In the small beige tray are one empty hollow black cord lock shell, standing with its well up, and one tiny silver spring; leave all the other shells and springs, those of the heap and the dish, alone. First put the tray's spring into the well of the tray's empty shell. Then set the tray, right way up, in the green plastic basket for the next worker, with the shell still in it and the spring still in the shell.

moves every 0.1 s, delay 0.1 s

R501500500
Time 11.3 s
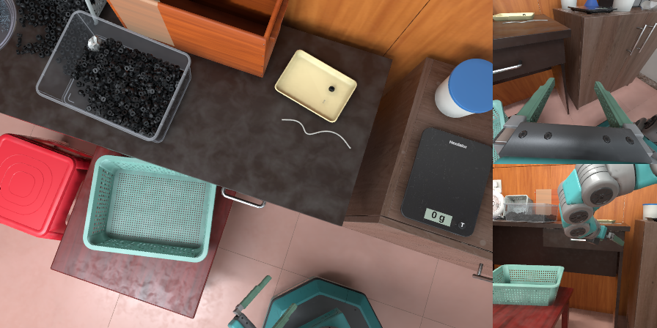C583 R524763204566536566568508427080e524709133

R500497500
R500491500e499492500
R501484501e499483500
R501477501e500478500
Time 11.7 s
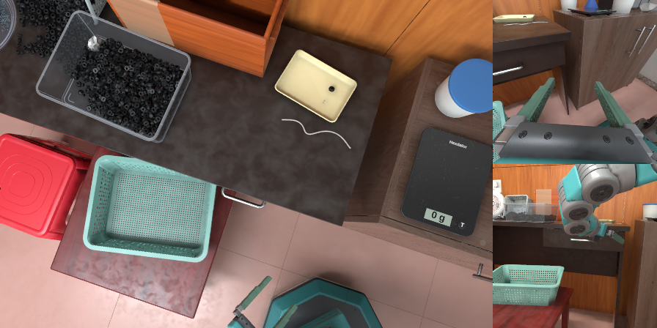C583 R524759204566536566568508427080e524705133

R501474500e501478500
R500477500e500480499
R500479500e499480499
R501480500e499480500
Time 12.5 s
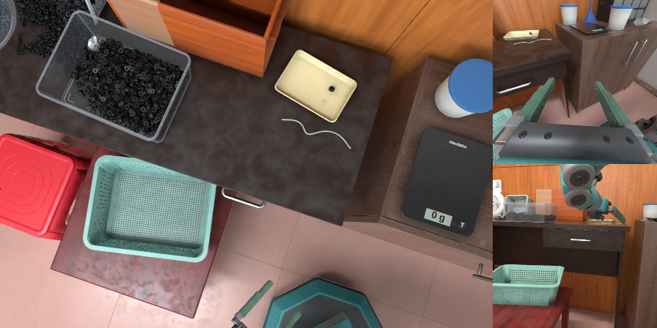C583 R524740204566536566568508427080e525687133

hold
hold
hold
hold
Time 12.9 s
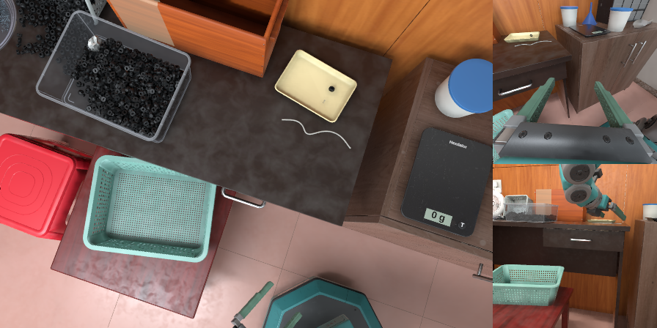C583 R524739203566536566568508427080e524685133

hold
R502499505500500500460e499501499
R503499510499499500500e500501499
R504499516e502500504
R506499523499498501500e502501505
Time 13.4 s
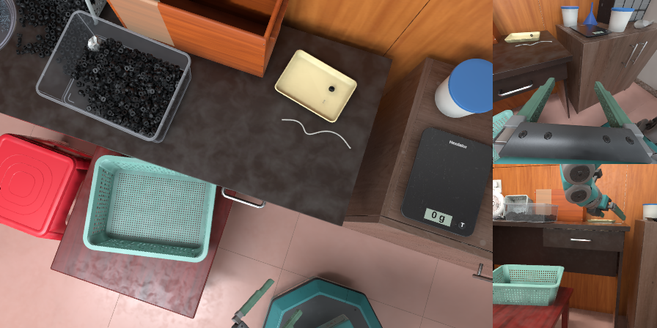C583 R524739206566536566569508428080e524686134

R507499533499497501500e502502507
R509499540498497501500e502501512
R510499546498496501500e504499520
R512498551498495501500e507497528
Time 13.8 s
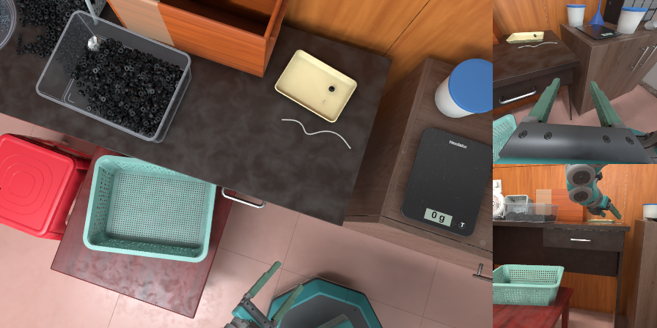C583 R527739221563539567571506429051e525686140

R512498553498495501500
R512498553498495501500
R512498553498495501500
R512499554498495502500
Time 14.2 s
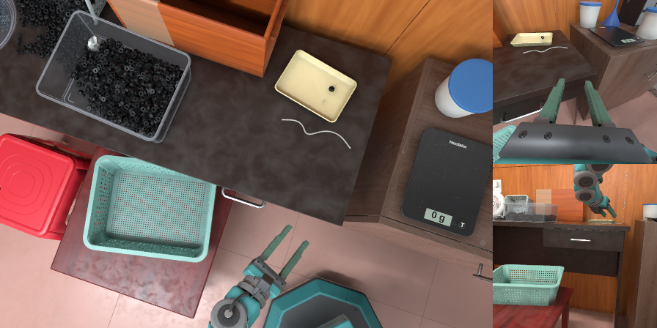C583 R533739247558542569575504434040e528685156

R511499554498495502500
R511498553498495501500
R512499553498495501500
R512500553498494501500
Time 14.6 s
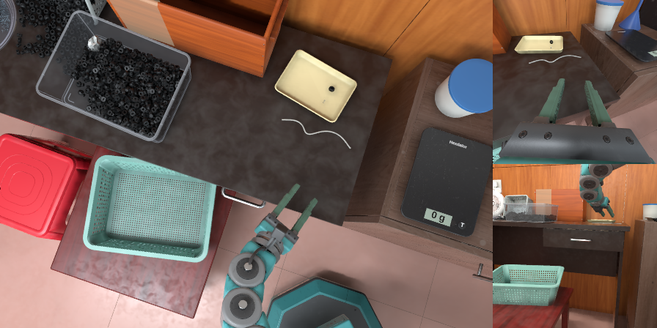C583 R537738267554546570578503438040e532685173

R511499553498494501500
R512500553498495500500
R511501553498495500500
R511500552499494501500
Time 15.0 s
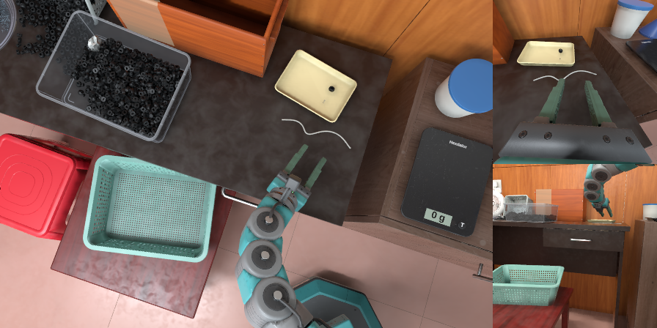C583 R542739290549550571582501443040e536687191

R511501548499495501500
R509499543499496501500
R507500535499496500500
R507500527500496500500
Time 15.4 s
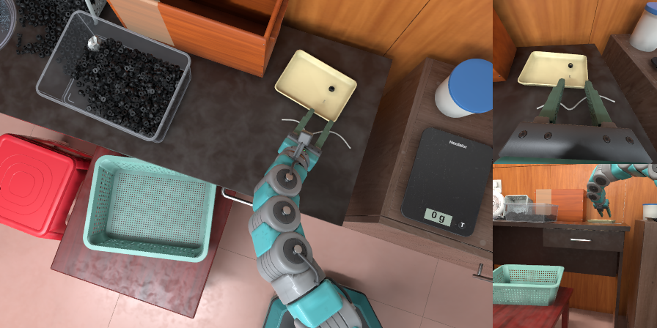C583 R546739310544553572585500448040e539692206

R505499518
R503498512
R502499506500499500500
R501500501
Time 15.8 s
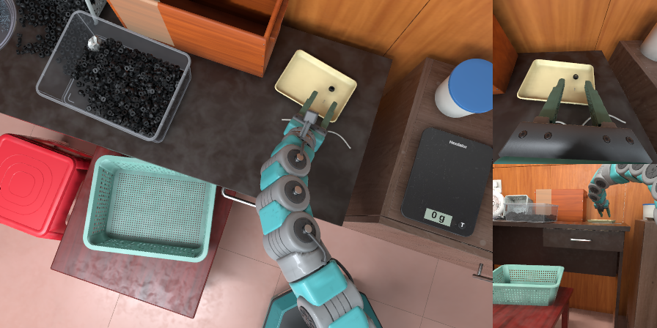C583 R547739318542553573587500450040e540693210

hold
hold
R501502500500500500473
R502505500
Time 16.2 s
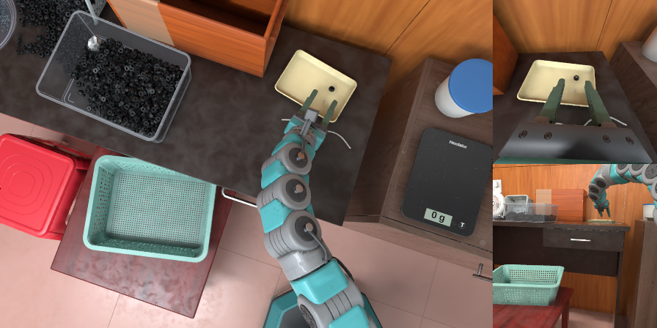C583 R547740318542553573587499451040e540693210

R503509500
R503511501
R503512501
R502512501
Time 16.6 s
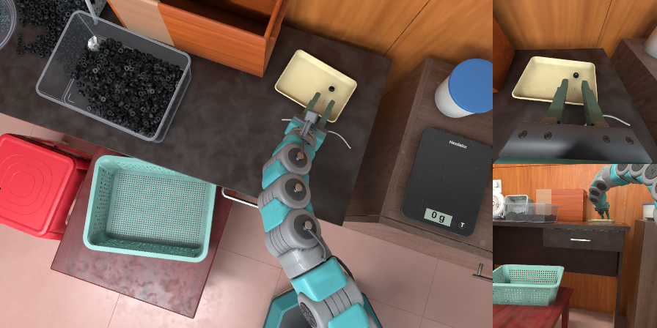C583 R548745318542553573587499450013e540695211

R502509500
R501505500
R501502499
R501501499
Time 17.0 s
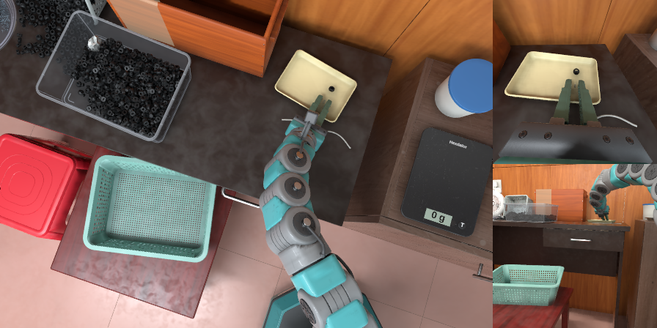C583 R548748319542553574587500451013e540696211

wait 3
R501500500
R501499500
R501500500
hold
R502501500
hold
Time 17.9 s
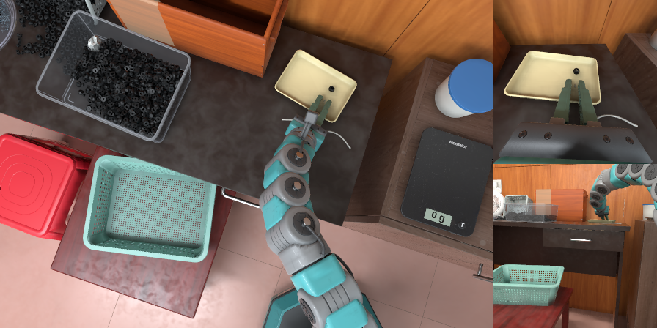C583 R549748319542553574587500451013e541696211

hold
hold
R501501500500500501497
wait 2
R500501500499500500497
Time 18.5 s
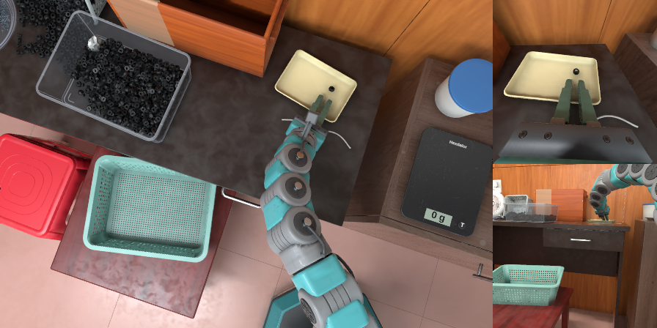C583 R549748319542553574587500451010e541696211

hold
R501501499500500500497
R502500499
R502499499
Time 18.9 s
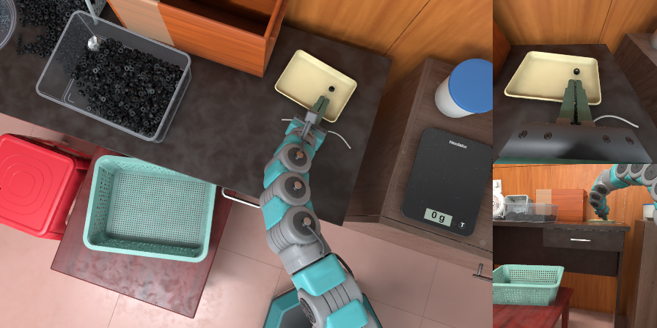C583 R549748319542553574587500451002e541696211

R501497500500501503504
R501494500502502506500e509500501
R502491500504503511500e513497499
R503489501505504516500
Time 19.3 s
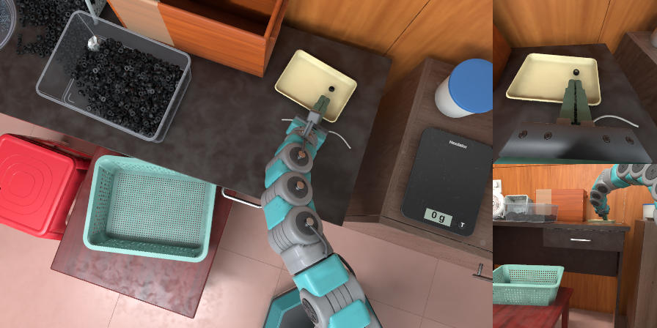C583 R549747319540554574586506449002e544695211

R504487502506506522500
R504488502506509527500
R504488502506510530500
R504491502505511531500
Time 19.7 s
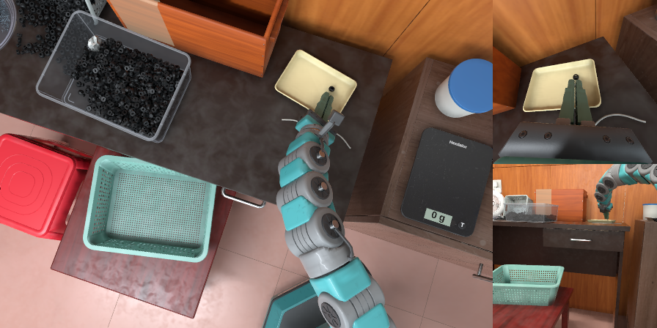C583 R550742320528560575572539442002e553693210

R504493502503512532500
R503496503502513532500
R503497503500514531500
R502499503498514531500
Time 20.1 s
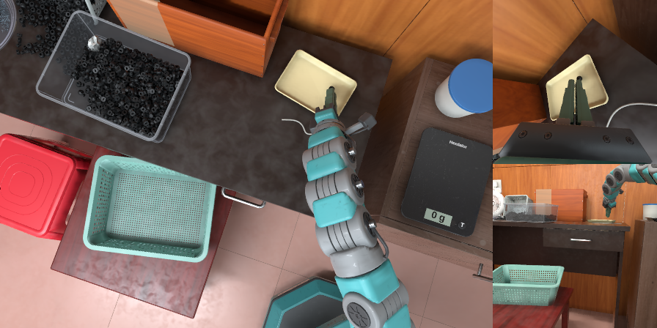C583 R552739321512566574533567434002e563693211

R503499503497515530500
R504501502495516529500
R503500502493517529500
R502501502491518528500
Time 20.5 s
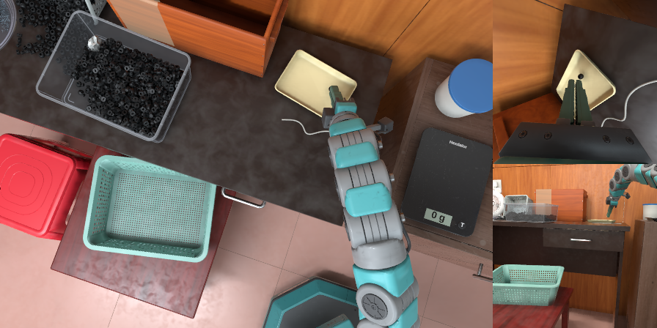C583 R553740323496573568485567427002e566696216

R503501502490519526500e489510519
R502501502489520525500e490509522
R502501502488520524500e492511525
R501503502487520523500e494516529
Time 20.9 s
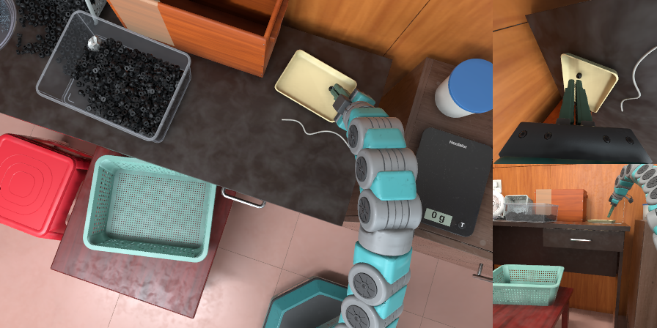C583 R554740324484579559441540430002e563701225

R500503501487519520500e499515528
R500505501488517516500e503514525
R499505500490513512500e506510519
R500505499493510509500e507506512
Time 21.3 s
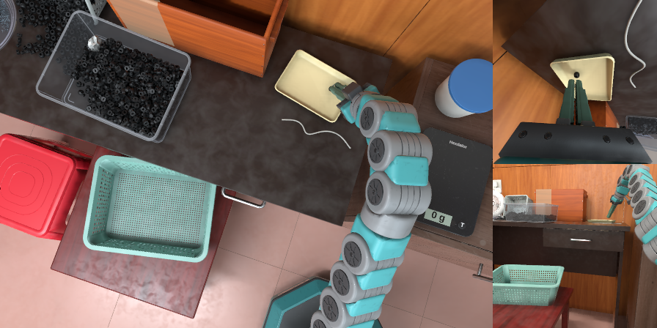C583 R554742325477584549417509445002e564706235

R501503498495506506500e509501506
R500502498497503503500
Re504498500
hold
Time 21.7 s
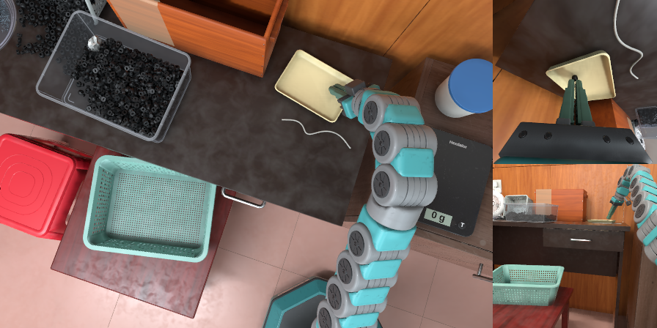C583 R553744325474585546412499452002e566705236

R501498499
hold
hold
hold
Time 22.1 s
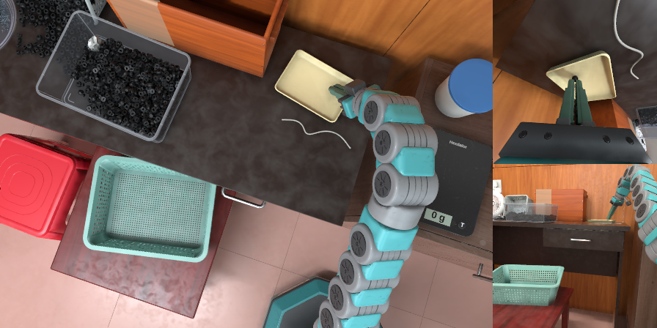C583 R554744325474585546412499452002e567705236

hold
R500498498
hold
hold
R500499499
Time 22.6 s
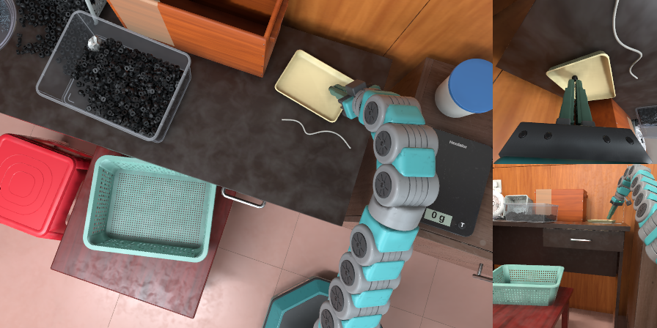C583 R554744324474585546412500452002e567704235

hold
R500499499500500500496
R500500499
R500501499
R501502499500500500509
R501503500
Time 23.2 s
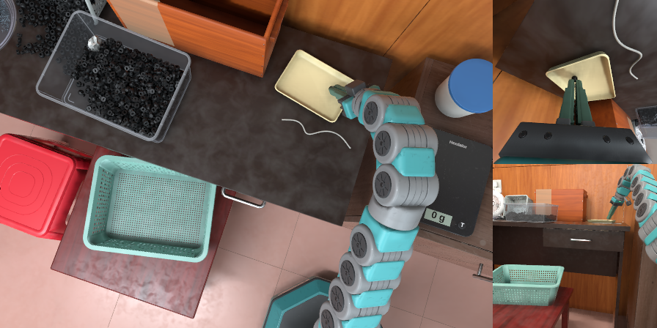C583 R554744324474585546412499452002e567704235

R500503500
R500503499
hold
R500500499
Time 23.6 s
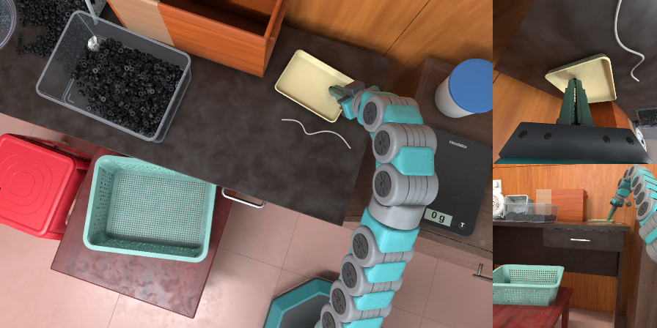C583 R554746324474585546412499452002e568704234

hold
hold
R500499499501500500496
hold
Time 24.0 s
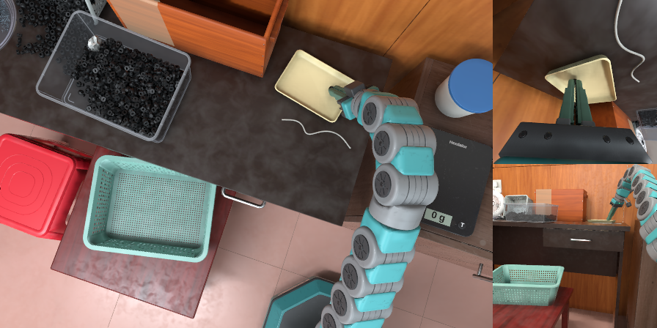C583 R554746324474585546412500452003e568703234

R500499499500500500500
R500500500500500500509
hold
R501499499500500500500
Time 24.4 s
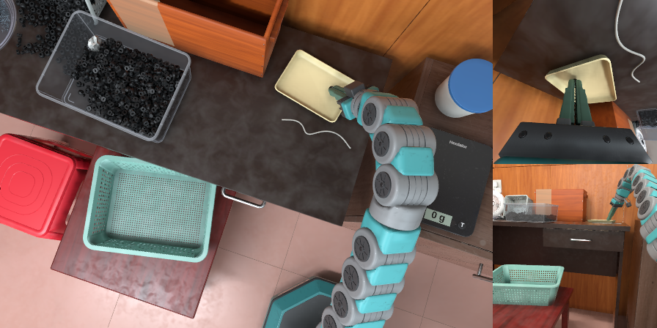C583 R554746324474585546412500452002e568703233

hold
R500499499
hold
R500499499500500500513
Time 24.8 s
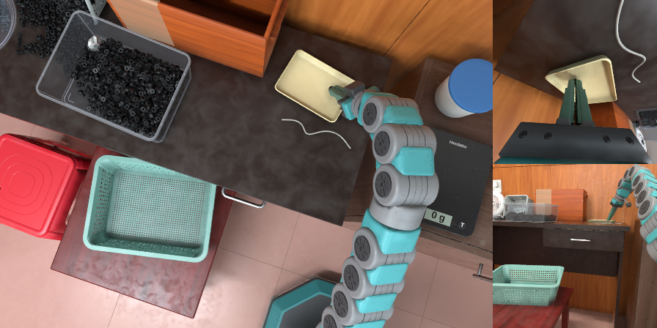C583 R554746324474585546412500452002e568703234

hold
hold
hold
hold
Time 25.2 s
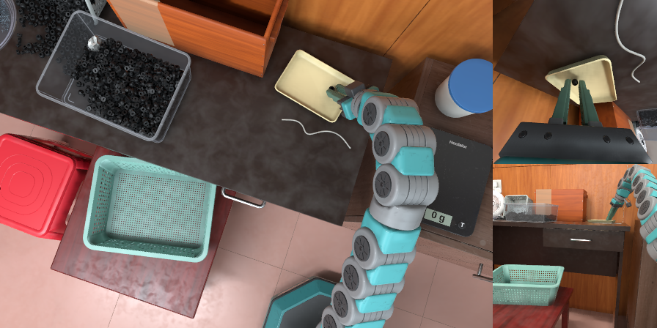C583 R554746324474585546412500452015e568703234

R500497499
R499496499500499500500
R496493497502497500500
R493490495504494500500
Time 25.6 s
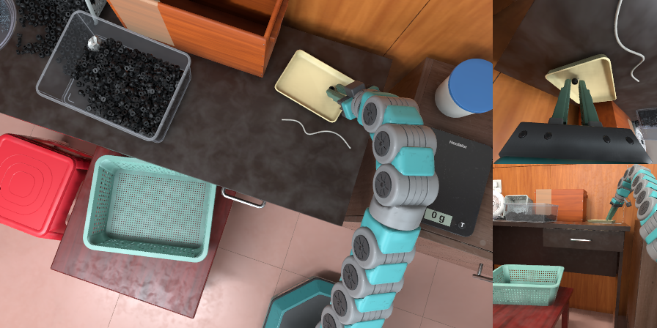C583 R553745324474584547413500450015e568703233

R488488492506490499500
R483489491508486499500
R478489489510482500500
R475493487511480500500
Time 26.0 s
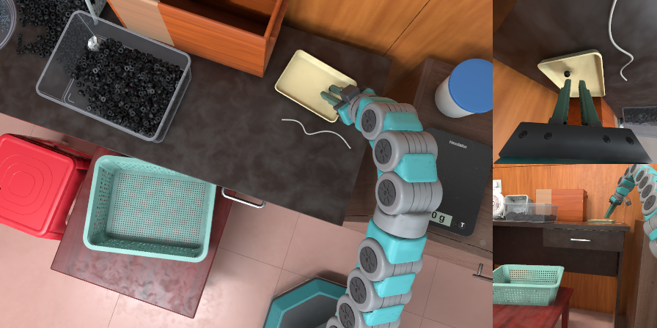C583 R547741321467580549423506437015e571698226

R475495486512480500500
R477499487512482500500
R482501490509486501500
R487502492506490501500
